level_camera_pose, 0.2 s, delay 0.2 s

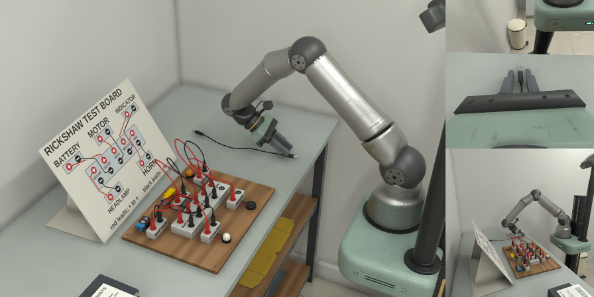R 187 1019 1485, 76 60 -26, -33 0 -94, 24. Camera 1048, -1 56 83, 100 2 0
R547755621576560474467500406024

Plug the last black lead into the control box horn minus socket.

R548758621577560476470500405024
